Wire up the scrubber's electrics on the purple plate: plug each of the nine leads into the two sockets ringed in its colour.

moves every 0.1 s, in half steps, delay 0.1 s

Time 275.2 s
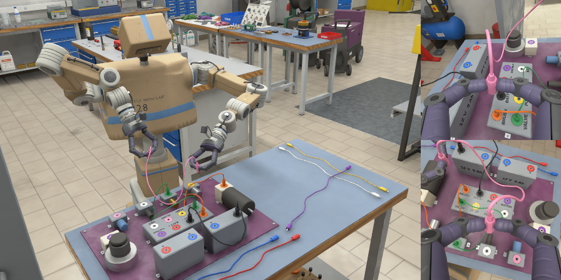C526 R433657545544577454431496428007t500487630i500510630e358577581 L473670538448543427424517563006t500513629i500490630e541640641

B488465466
B491473474
B494480481
B497490490
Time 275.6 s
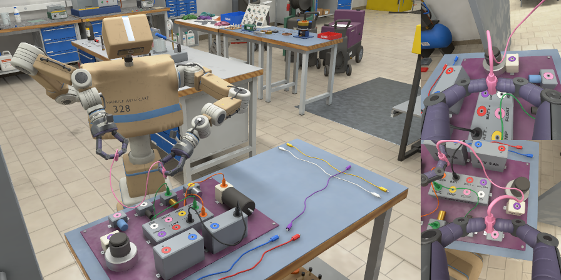C526 R407657544539577450425496434007t500487630i500510630e334577587 L447670533441543432430517570006t500513629i500490630e522640628

hold
hold
hold
hold
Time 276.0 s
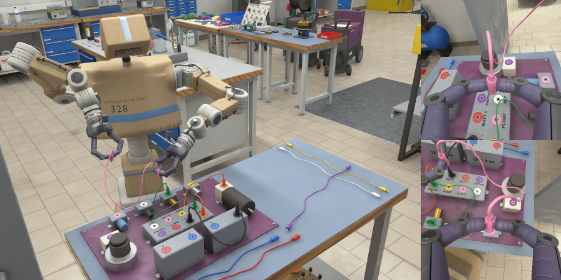C526 R405657544538578450424496435007t500487630i500510630e330577589 L445670533441543432431516571006t500513629i500490630e519640626

hold
hold
hold
R502510499498502499500 L502506501499498496500
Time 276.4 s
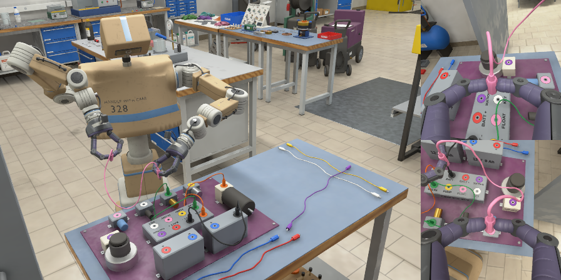C526 R404657544539577450424496435007t500487630i500510630e330577589 L444670533441543432431516571006t500513629i500490630e519640626

R504526495495506496500 L503518497498496491500
R503550488492510491500 L502536492498490491500
R505568483491514489500e520562452 L501548488500484494500
R505580485487516488500t500511494i500480485 L501550488502478499500
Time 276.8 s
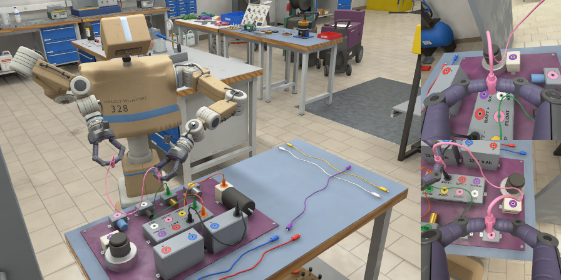C526 R405665541539574445421496439007t500487630i500510630e332580586 L445676532446546429429520567006t500513629i500490630e518641626

R502584486484520485500e534588447 L501548490505472504500
R499582489482520484500t500514492i500476481e536592454 L503546488506470508500e473554500
R494580492482522484500t500516490i500474478e542594462 L501546488505470512500e467564505
R490576497481524486500t500518488i500471474e543602469 L502546492508468515500e464570508
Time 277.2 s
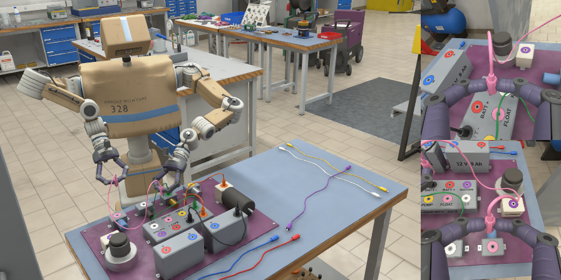C526 R406682538537564433413499451007t500487630i500510630e339596576 L446686528458547422417515554006t500513629i500490630e514649625

R484574504483526487500t500516490i500474478e547610476 L504544495509464517500t500479485e461570513
R480570503484526489500t500518488i500471474 L504546495510464515500e455564512
R481566501483526493500t500520485i500469470 L502548492509468511500e452554507
R486550498488520499500t500522483i500467466 L500542492507480506500e460538503
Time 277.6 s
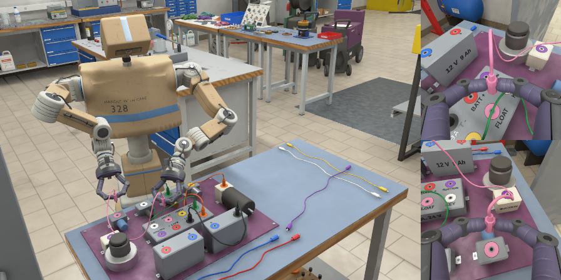C526 R402697537529553420406502467007t500487630i500510630e348616571 L447696526473549417406502533006t500513629i500490630e506663628

R491530495493514502500 L500528492e471522500
R493512496t500521485i500468469 L499512496500496500500
Rt500518488i500471474
R498498506499500502500t500515491i500475479
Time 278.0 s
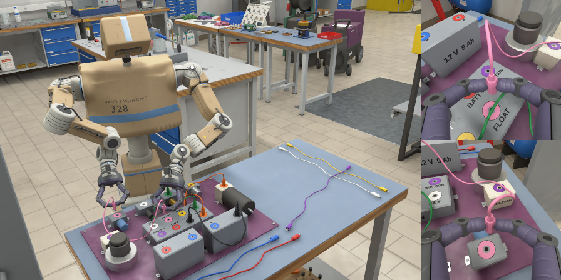C526 R401703535522550416403501475007t500487630i500511630e355629572 L448702524477550417403500526006t500513629i500490630e500668629

Rt500511494i500479484
Rt500510495i500481486
hold
hold
L498496501
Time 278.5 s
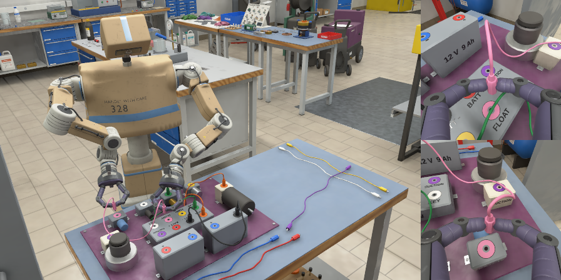C526 R401703536522550416403500475007t500486630i500510630e355629572 L448702525478550416403500526006t500513629i500490630e500668629

R498494506
L498496501
hold
hold
hold
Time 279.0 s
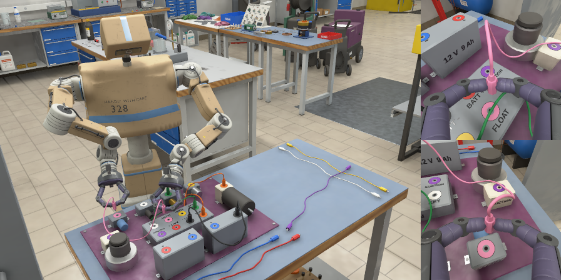C526 R401703536522550416403500475007t500486630i500510630e355629572 L447702524477550416403500526006t500513629i500490630e500668628

hold
L505504506498500501500
L511512512496500501500
L516524515491500502500
L516530515489500503500
L512530510t500477483i500534469
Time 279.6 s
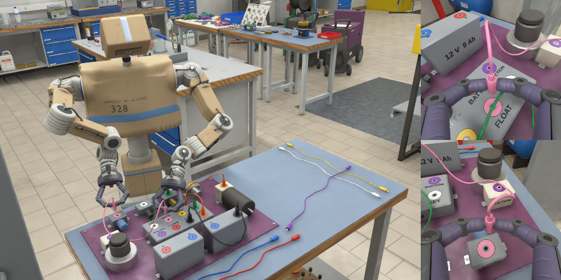C526 R401703536522550416403500475007t500486630i500510630e355629572 L449705526477547415404500526006t500513629i500490630e502670631

L502526509
L486512521
L471504535
L471496535e502508509
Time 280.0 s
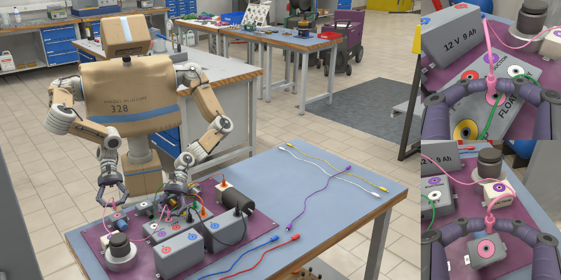C526 R401703536522550416403500475007t500486630i500510630e355629572 L450710528476544414404500526006t500512629i500490630e502674635

L477498529
L487496515
L496494505
L510478488
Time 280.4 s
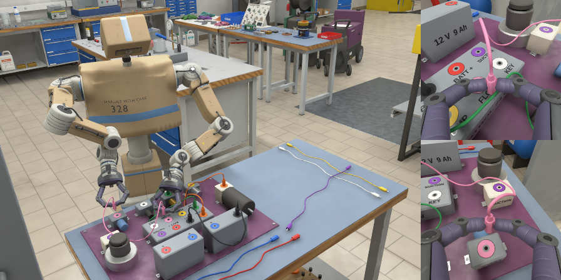C526 R401703536522550416403500475007t500486630i500510630e355629572 L445710534477544414403500526006t500512629i500490630e502676637

L519464477
L522460475
L518466480
L510478488
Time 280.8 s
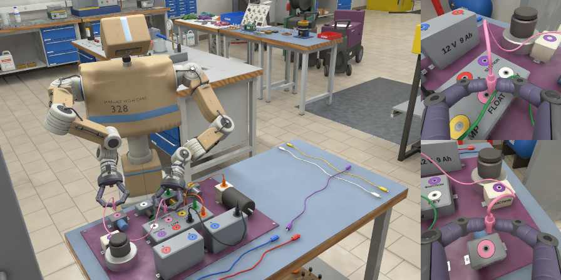C526 R401703536522550416403500475007t500486630i500510630e355629572 L448705530477544413403500526006t500512629i500490630e503673635

L503490497
hold
hold
hold
hold
